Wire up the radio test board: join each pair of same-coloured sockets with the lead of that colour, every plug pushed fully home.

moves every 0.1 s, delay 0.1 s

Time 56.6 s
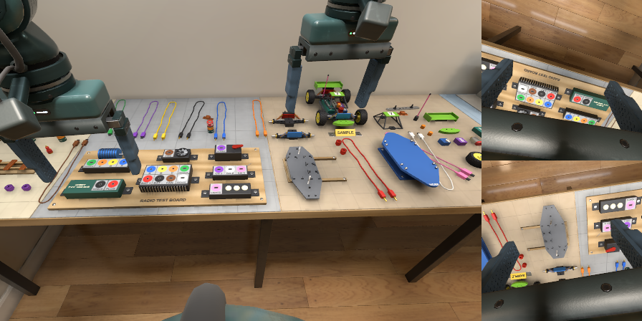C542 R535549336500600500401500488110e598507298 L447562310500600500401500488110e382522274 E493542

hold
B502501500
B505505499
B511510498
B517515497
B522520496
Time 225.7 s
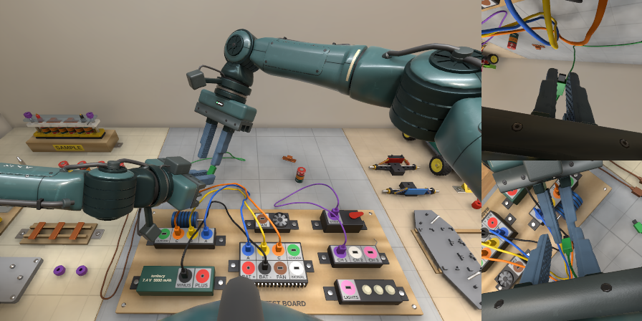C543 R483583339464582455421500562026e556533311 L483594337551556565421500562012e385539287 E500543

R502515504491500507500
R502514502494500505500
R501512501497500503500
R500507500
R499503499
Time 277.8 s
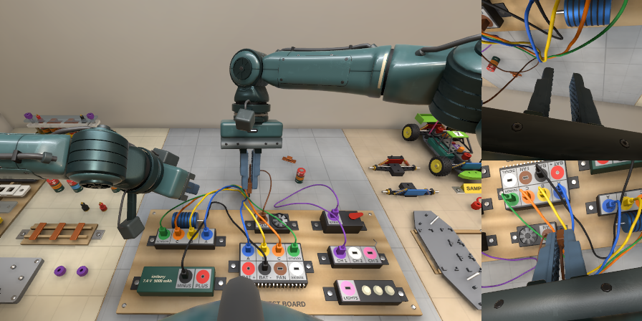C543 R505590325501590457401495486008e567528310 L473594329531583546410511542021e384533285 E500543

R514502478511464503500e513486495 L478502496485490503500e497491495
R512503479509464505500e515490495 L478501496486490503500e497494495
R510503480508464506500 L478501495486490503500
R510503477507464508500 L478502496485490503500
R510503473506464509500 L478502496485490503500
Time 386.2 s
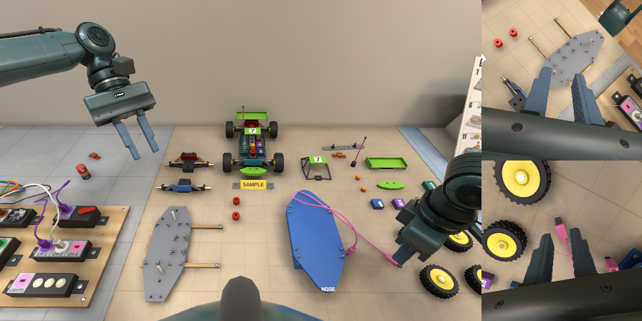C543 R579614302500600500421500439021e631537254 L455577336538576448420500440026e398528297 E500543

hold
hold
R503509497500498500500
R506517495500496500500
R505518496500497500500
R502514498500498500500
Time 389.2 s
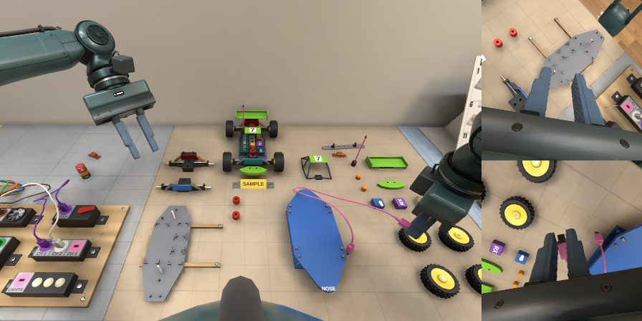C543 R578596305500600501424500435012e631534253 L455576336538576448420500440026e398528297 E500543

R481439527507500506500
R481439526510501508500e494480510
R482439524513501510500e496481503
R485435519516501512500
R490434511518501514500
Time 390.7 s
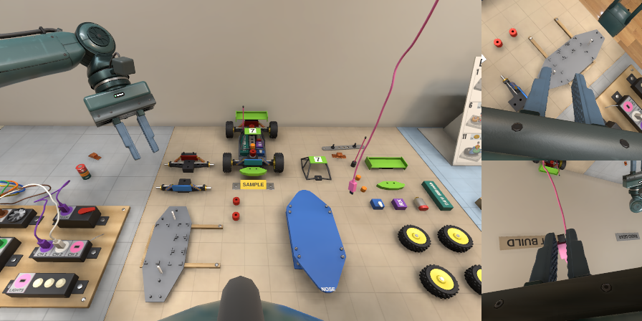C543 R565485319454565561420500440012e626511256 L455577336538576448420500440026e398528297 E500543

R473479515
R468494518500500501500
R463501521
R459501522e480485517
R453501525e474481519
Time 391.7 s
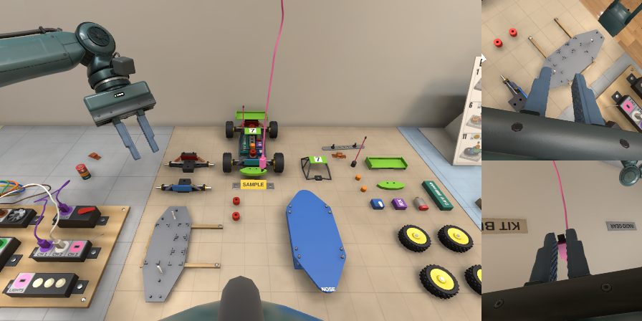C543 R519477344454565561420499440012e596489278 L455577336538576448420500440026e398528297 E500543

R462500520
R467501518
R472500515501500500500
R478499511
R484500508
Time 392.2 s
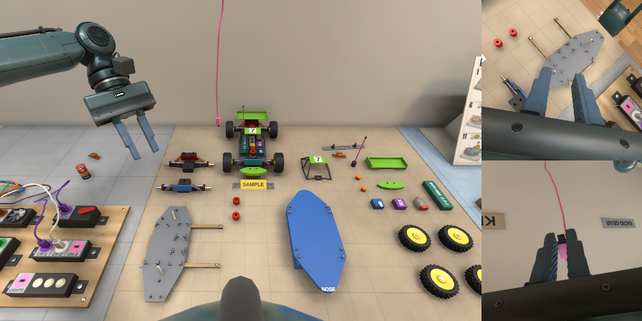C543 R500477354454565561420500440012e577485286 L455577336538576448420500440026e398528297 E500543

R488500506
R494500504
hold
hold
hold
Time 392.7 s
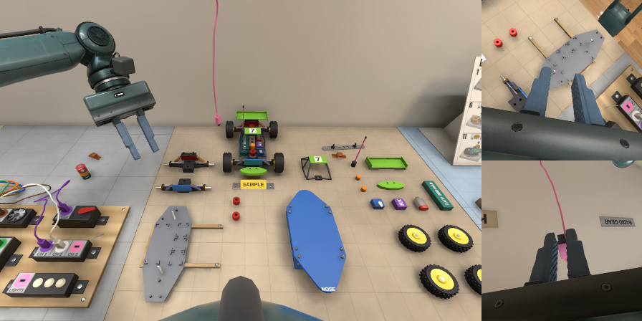C543 R496478356454564561420500440012e572485288 L455577336538576448420500440026e398528297 E500543

hold
hold
hold
hold
hold
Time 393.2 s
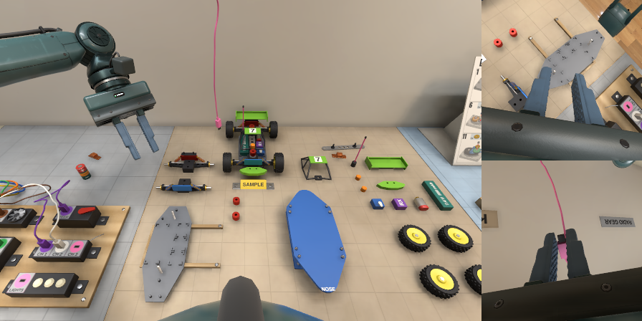C543 R496478356454564561420500440012e572485288 L455577336538576448420500440026e398528297 E500543

hold
hold
hold
hold
hold
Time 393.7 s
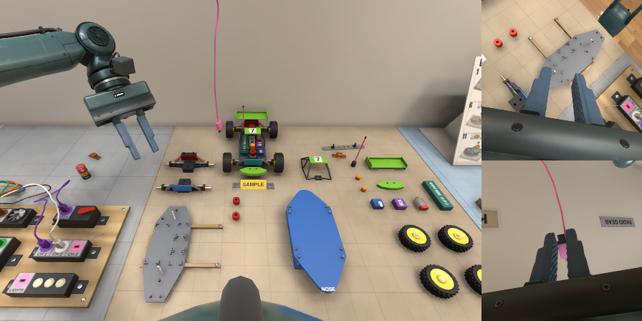C543 R496478356454564561420500440012e572485288 L455577336538576448420500440026e398528297 E500543

hold
B500502500
B500504500
B500506500
R499500500 B500509500
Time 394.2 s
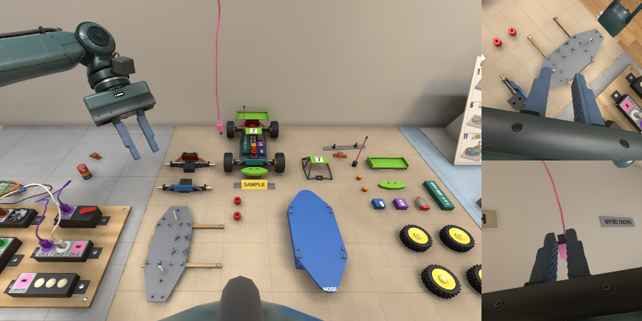C543 R496477356454564561420500440012e572485288 L455577336538576448420500440026e399528297 E500543

B501512500
B501514500
B501516500
B501519500
B501521500
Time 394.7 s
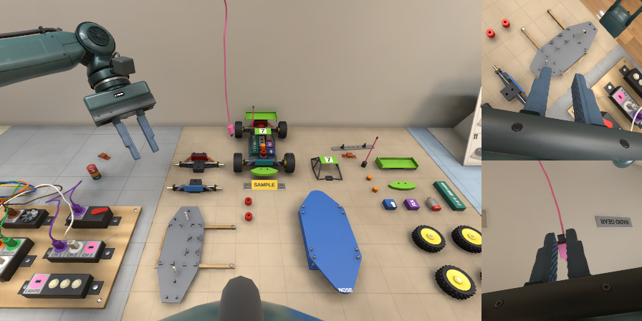C543 R496478356454564561420500440012e573485288 L455577336538576448420500440026e399528297 E500543

B500524500
B501526500
B501528500
B501529500
B501531499
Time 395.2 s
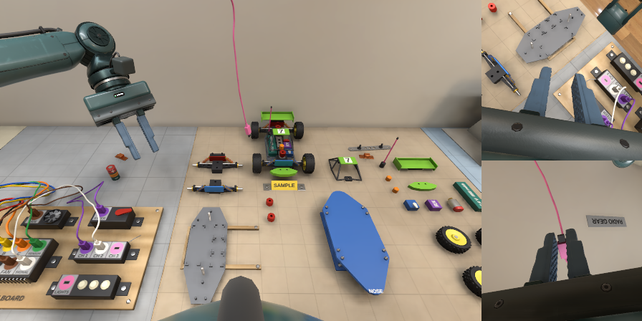C543 R496478356454564561420500440012e573485287 L455577336538576448420500440026e400528297 E500543

B501532499
B501534500
B502535500
B502536500
B502537500
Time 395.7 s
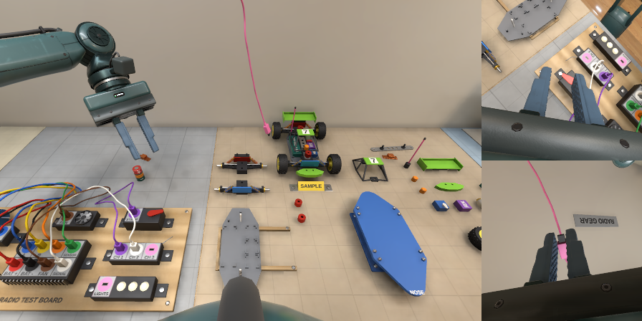C543 R496477356454564561420500440012e574485287 L455577336539576448420500440026e400528297 E500543

B501538500
B501539500
B501539500
B502539500
B502540500
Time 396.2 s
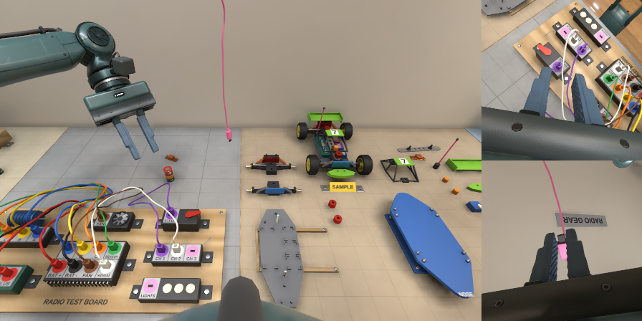C543 R496477356454564561420500440012e574485287 L455577336539576448420500440026e401528297 E500543

B502540499
B501539499
B501538500
B501537500
B502537500
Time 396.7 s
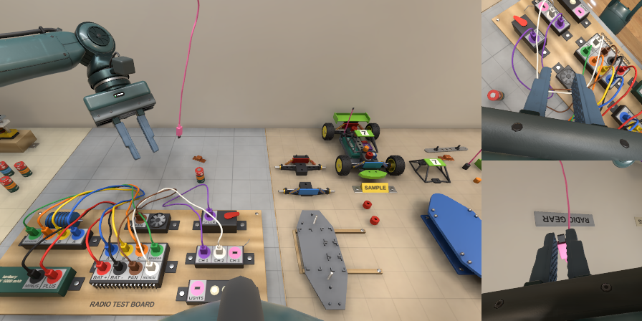C543 R496477356454564561420500440012e574485288 L455577336538576448420500440026e400528297 E500543

B502536500
B502535500
B501533500
B501532500
B501531500
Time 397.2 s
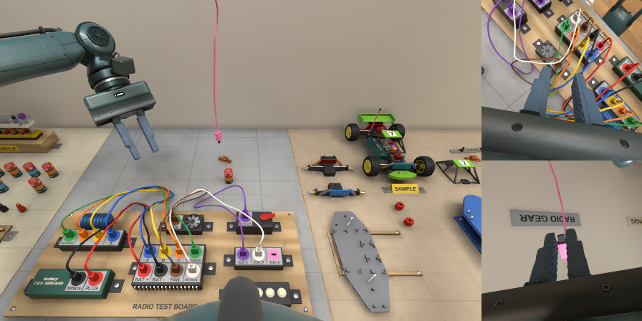C543 R496478356454564561420500440012e573485287 L455577336539576448420500440026e400528297 E500543

B501529500
B501527500
B501525500
B501523499
B501521499
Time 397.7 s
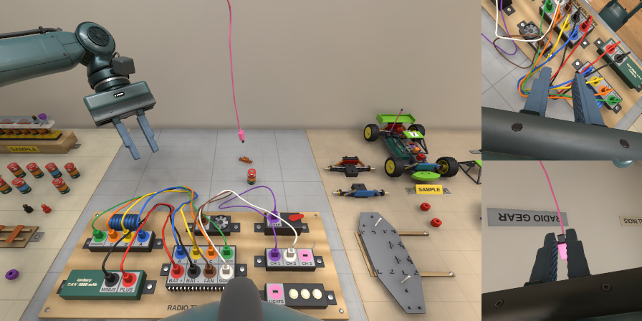C543 R496477356454564561420500440012e573485288 L455577336539576448420500440026e400528297 E500543

B501518500
B500516500
B500514500
B501511500
B501508500
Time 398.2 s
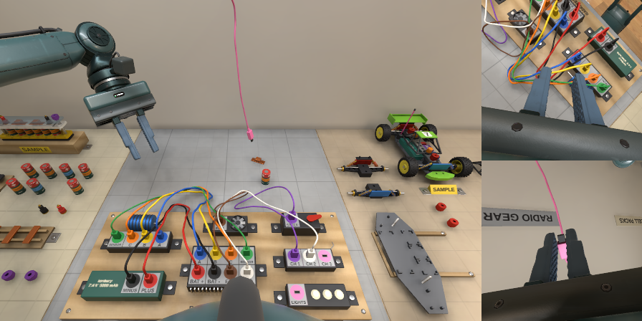C543 R496477356454564561420500440012e572485288 L455577336539576448420500440026e399528298 E500543

B500505500
B500503500
hold
hold
hold
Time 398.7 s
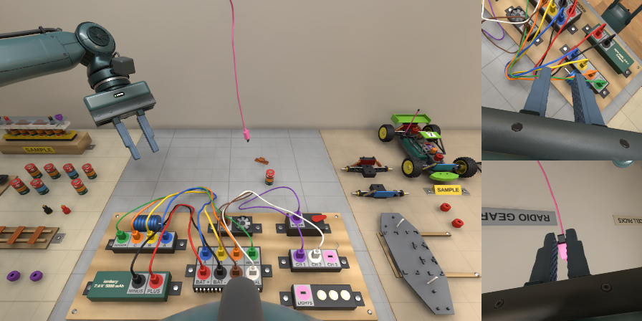C543 R496477356454564561420500440012e572485288 L455577336539576448420500440026e398528297 E500543

hold
hold
hold
hold
hold
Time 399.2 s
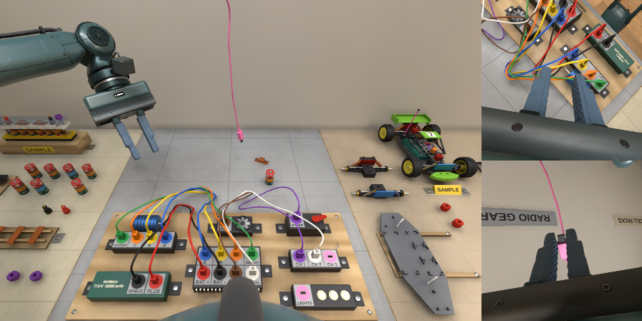C543 R496478356454564561420500440012e572485288 L455577336538576448420500440026e398528297 E500543

hold
hold
hold
hold
hold
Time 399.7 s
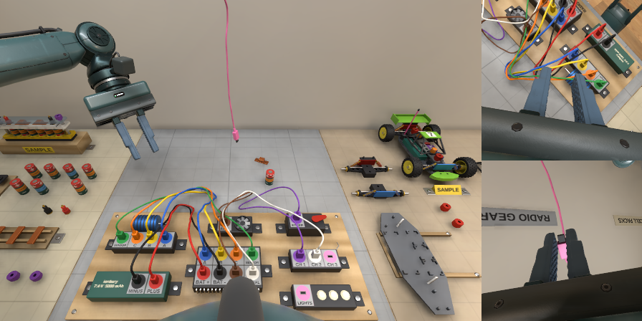C543 R496478356454564561420500440012e572485288 L455577336538576448420500440026e398528297 E500543

hold
hold
hold
hold
hold
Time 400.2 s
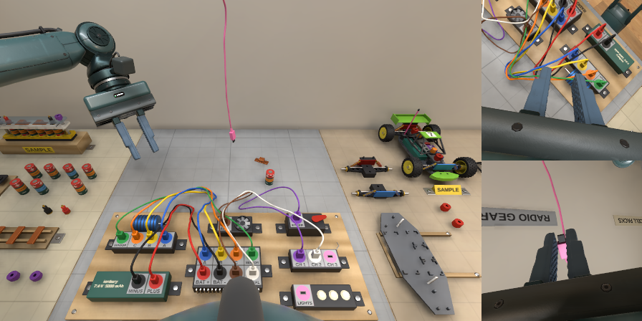C543 R496477356454564561420500440012e572485288 L455577336538576448420500440026e398528297 E500543

hold
hold
hold
hold
R501500500 L499500500
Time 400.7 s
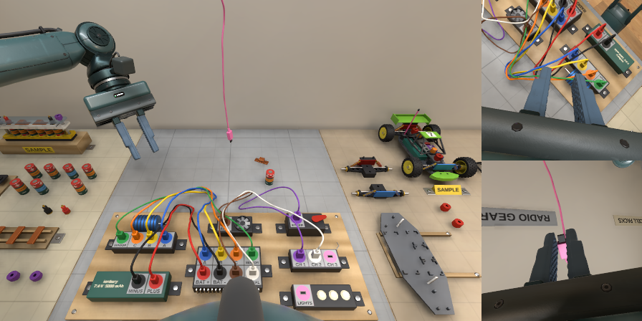C543 R496478356454564561420500440012e572485288 L455577336538576448420500440026e398528297 E500543

R502500499
R503500498
R503499498
R504499498
R505500497
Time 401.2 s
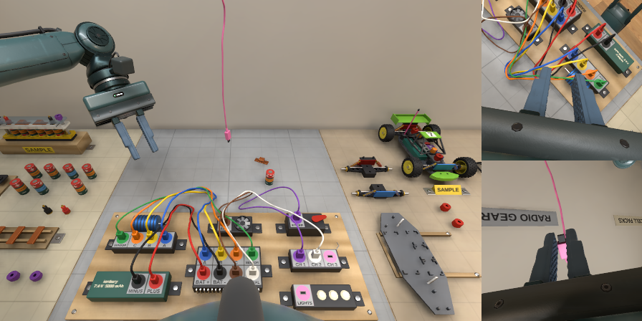C543 R497477355454564561420500440012e573485287 L454577336539576448420500440026e398528297 E500543

R506500497
R506500497
R506500497
R505500497
R505500497
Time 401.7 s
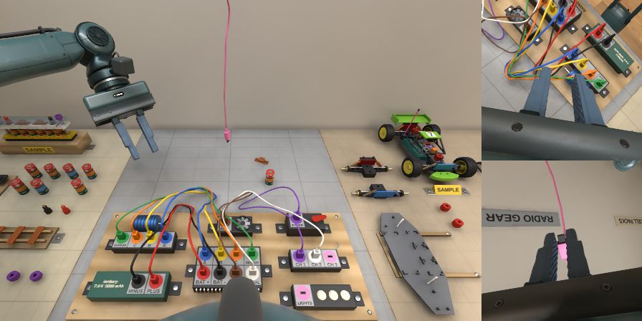C543 R500477354454564561420500440012e576485287 L454577336539576448420500440026e398528297 E500543

R505500497
R505499498
R504500498
R503500498
R502500499
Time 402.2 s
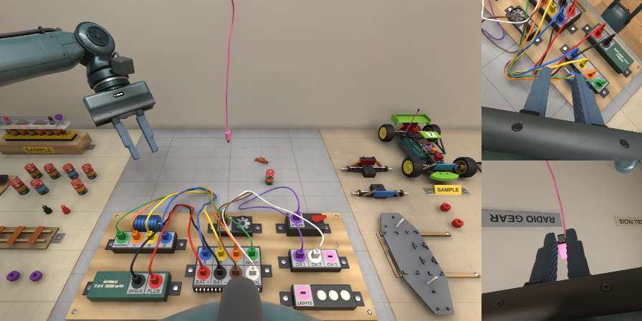C543 R503477352454564561420500440012e579486286 L454577336539576448420500440026e398528297 E500543

hold
R500503500
R500520500
R500539501e521513503
R501549501e524516503
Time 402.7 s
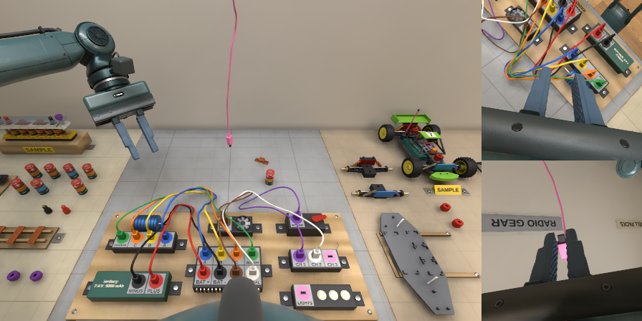C543 R503483352454564562420500440012e582487286 L454577336539576448420500440026e398528297 E500543

R501553500e522519504
R500554499e519520504
R499554500e516518504
R498554499
R496554497
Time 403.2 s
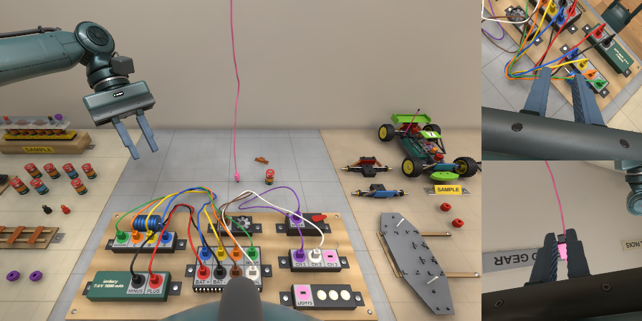C543 R503513352454564561420500440012e593497288 L454576336539576448420500440026e398528297 E500543

R494553496
R492552495e502513507
R489552493e497512509
R486551492e493514512
R485552491e490516514
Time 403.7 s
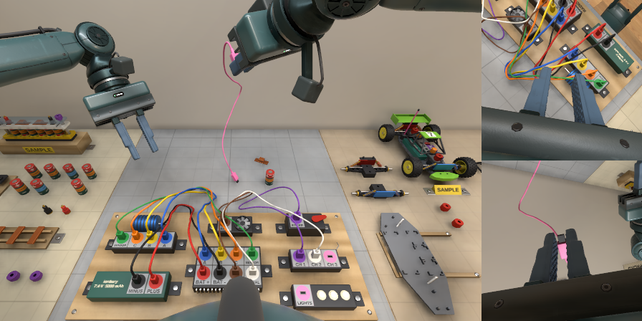C543 R498542349454564561420500440012e595506293 L454577336538576448420500440026e398528297 E500543

R484550491e488518516
R484550490e486522517
R484550490e484526517 L501500501
R484551491e483529517 L509495506
R484550491e482532516 L519489513
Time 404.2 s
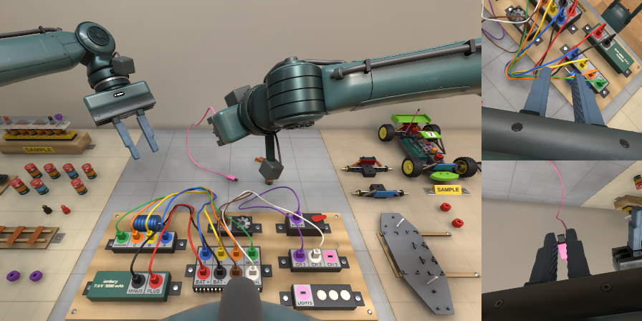C543 R490570344454565561420500440012e588517301 L455576337539576448420500440026e399528298 E500543

R485547491e484531513 L528485518
R487542492e484530510 L535485520
R490532493501500500500e487524507 L539494515
R493523495 L540507508
R496512498 L531521498
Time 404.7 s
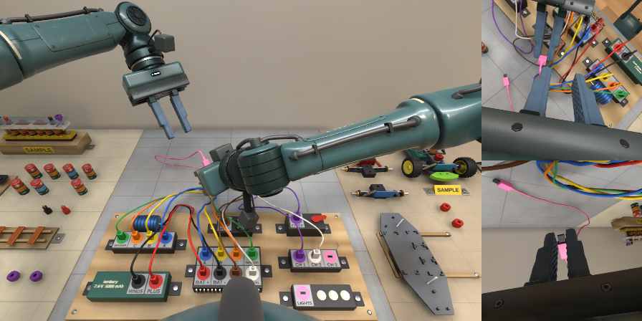C543 R482593340454564561420500440012e579533308 L473571345538576448420499440026e415527306 E500543

R498504499 L520528490
L512525488
L507518491
L503509496
hold
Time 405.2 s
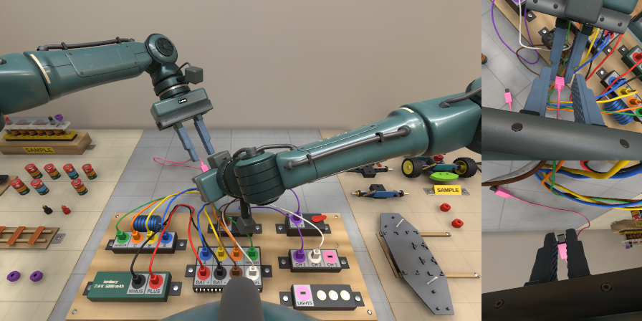C543 R482595339454564561420500440012e577536308 L482583340538576448420500440026e417532307 E500543

L500500500
hold
L500502500
L498510501
L496519502e501507501
L497520501e500505499
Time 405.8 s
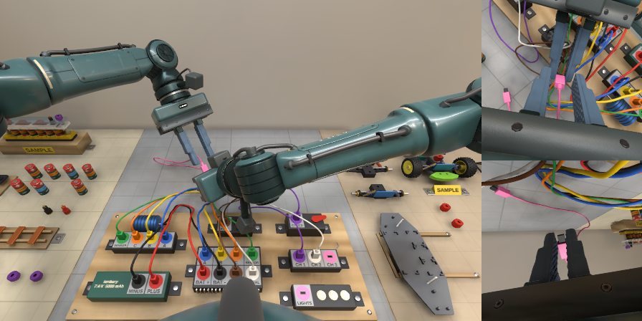C543 R482595339454564561420500440012e577536309 L481586341539576448420500440026e417534307 E500543

L500516499e500507500
L502509498e500504500
Le500501500
hold
hold
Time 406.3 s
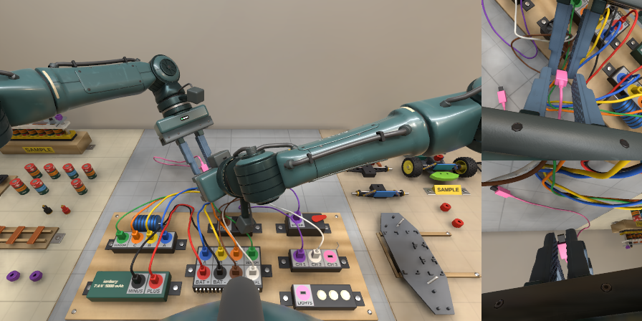C543 R482595339454564561420500440012e577536308 L481592340539576448420500440026e417536308 E500543

hold
L500500500501500500474
hold
L500500500500500500500
hold
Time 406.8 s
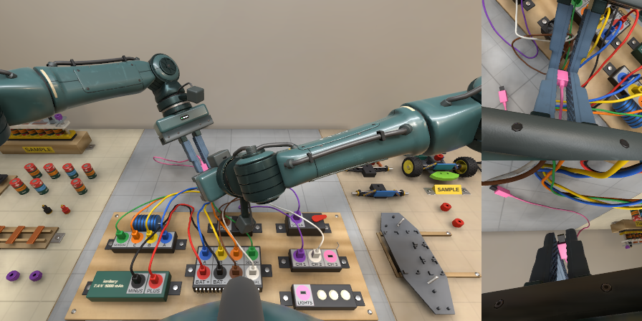C543 R482594339454564561420500440012e577536308 L481592340539577449420500440013e417536308 E500543

hold
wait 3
R501500500500500500513
hold
R500500500
hold
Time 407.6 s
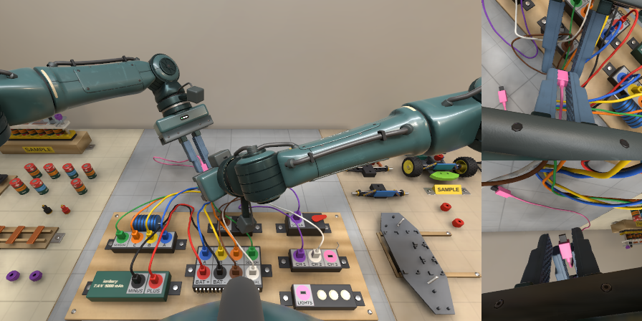C543 R482595339454564561420500440025e578536308 L481592340539577449420500440012e417536308 E500543

hold
hold
R507497496497498498500 L490497504502502501500
R514496494495497494500 L479494507505504502500
R514498501492495490500 L472496502508507502500
R510501511489493487500 L470500494510510503500
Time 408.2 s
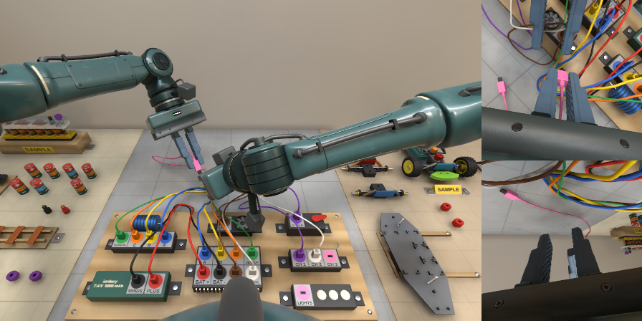C543 R485594338456570556422502437025e580532308 L475590342535580451418502443012e415534307 E500543

R507502517488493487500 L470502490511511504500e474485486
R506503518489493487496 L471502488512512505500
R506503518489492487500 L474502489512512504500
R506503519488492487500 L477503490511511504500
R506503519488493487500 L481503491511511504500
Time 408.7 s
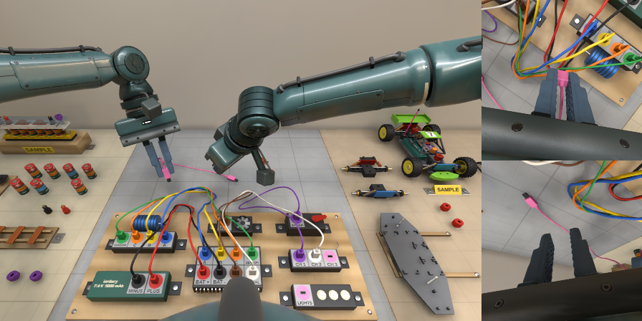C543 R489595347468587536431505427021e574521307 L461591337521590463408506461012e402528300 E500543

R506504517488492487500 L486503493512511504500
R506506517488492487500 L490503495512511504500
R506510517489492487500 L494503496511511504500
R506518516490493487500 L499503499511511504500
R505525514490494488500 L503503500512511504500e500492498
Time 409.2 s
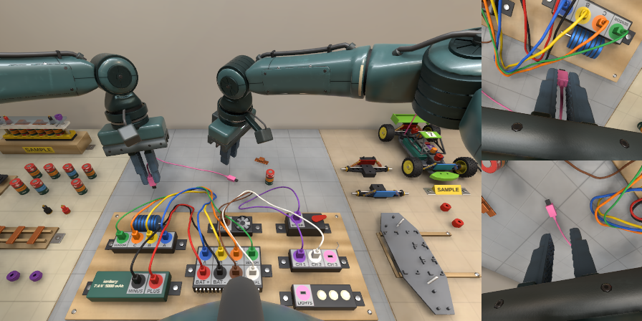C543 R493599358490599509445502416021e560527310 L453593334507598483401504485012e394525294 E500543

R504526509494496492500 L507503501512511504500
R502523504497497496500 L509502502511510503500
R502513502 L507501502506506502500
L502500501502502501500
hold
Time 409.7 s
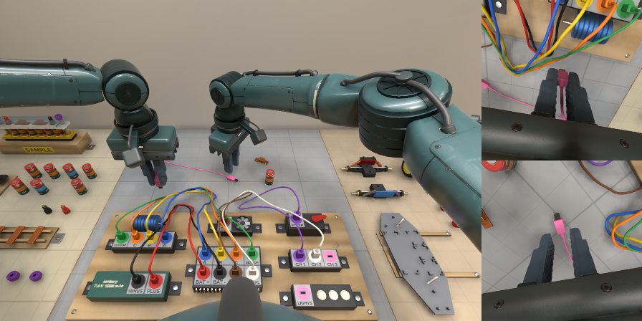C543 R494610361500600500451499413021e547538311 L456595334500600500400500502012e395522293 E500543

hold
hold
R502509500500499500500
R505519499500498500500e501506501
R506523499
R504521499500499500500
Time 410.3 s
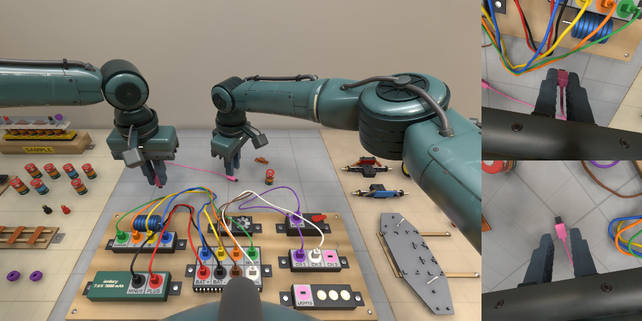C543 R495614361500600500452500412021e548539311 L456595334500600500400500502012e395522293 E500543

R502517499500499500500
R501513500
R500507500
R500503500
hold
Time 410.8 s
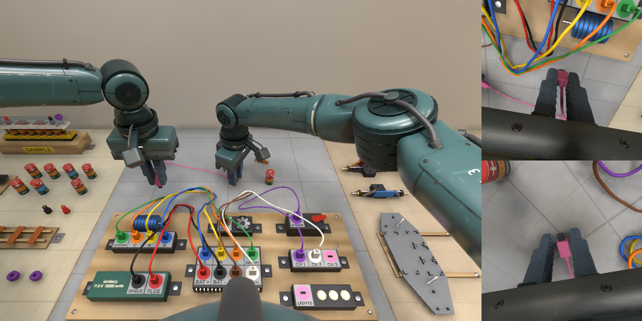C543 R496622360500600500453500412021e547544311 L456595334500600500400500502012e395522293 E500543

R500500500
R500500500500500500479
R500500500
hold
hold
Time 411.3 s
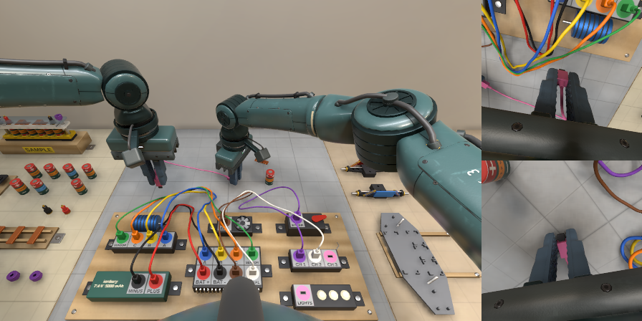C543 R497622360500600500453500412012e547544311 L456595334500600500400500502012e395522293 E500543

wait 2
R500486499 L513500491
R501472499502501501500 L527499482
R504466498505504505500 L535497477
R505468496508506510500e538470500 L540497474e522492513
R504476496509507512500 L542498473e526491514
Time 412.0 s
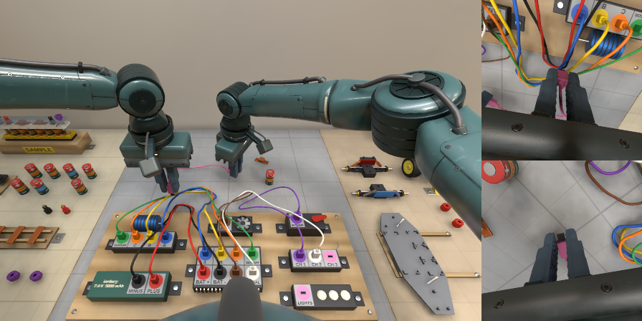C543 R497612360497600504451502413012e554537311 L466594328500600500400500502012e399521296 E500543

R504484496510507512500 L542498472e529492514
R503489497510507513500 L542498472e530493513
R503491497510507513500 L541498472
R504491497511508512500 L541498472
R503491498511508512500 L542497472
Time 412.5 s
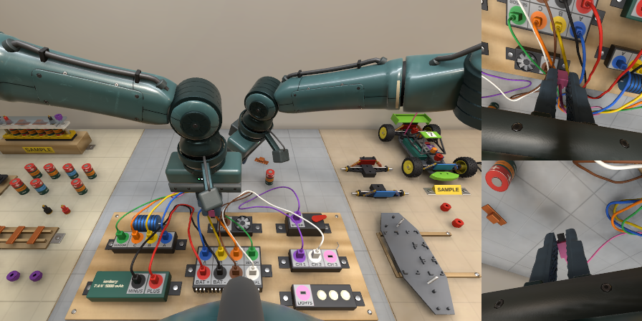C543 R499603358476594525438505421012e573527309 L489593312499600500400499502012e416517304 E500543

R503492498510507513500 L542498472
R504491498510507513500 L541498472e542494505
R504491497510508513500 L540498472
R503492497511508513500 L540498471500500499500
R503492498511507512500 L538500470
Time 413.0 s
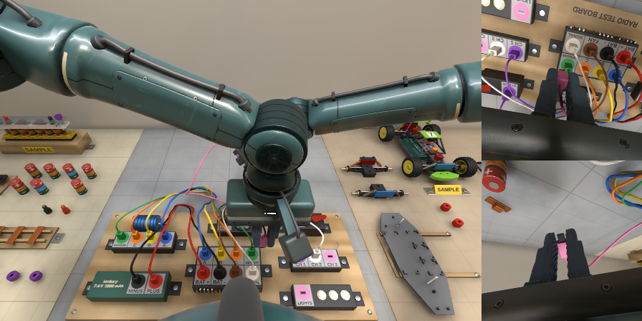C543 R501598356460579547426503432012e587526304 L511592296499600500400499502012e440514308 E500543

R504491498510507512500 L536504470
R503494499506505508500 L526517478
L514529490
R499500501 L505528502e511512501
L501520508
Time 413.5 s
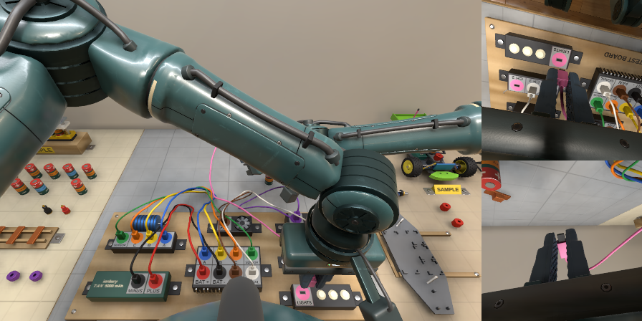C543 R502595355454564561420499440012e595535301 L527599284500600500400500502012e459518307 E500543

L500510507
hold
hold
hold
hold
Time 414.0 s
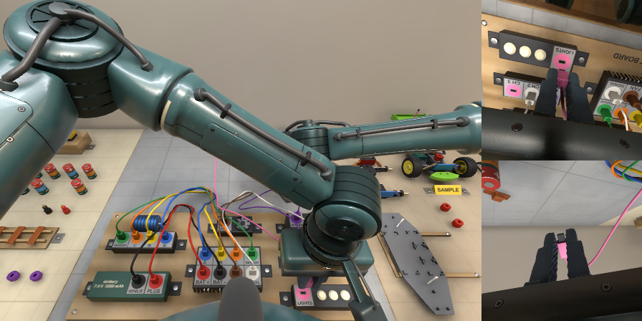C543 R502595355454564561420500440012e595535301 L527604286500600500400500502012e460521307 E500543

hold
hold
hold
hold
L500506500
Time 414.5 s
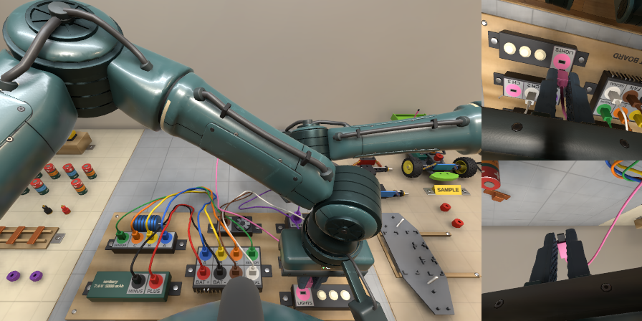C543 R502595355454564561420500440012e595535301 L527604286500600500400500502012e460521307 E500543

L500513500
L501515499
L501514499
L500512499
L500509500
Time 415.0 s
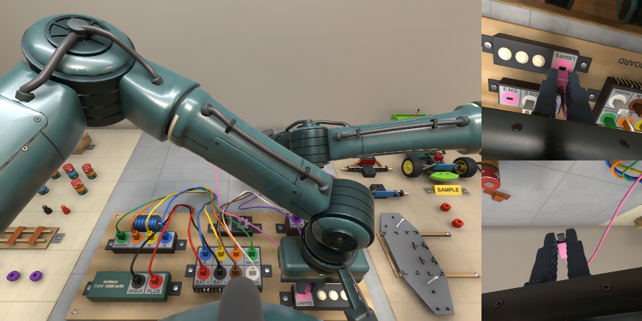C543 R502595355454564561420500440012e595535301 L528610286500600500400500502012e462524308 E500543

L500505500
hold
hold
L500506500
L500508500
L500510500
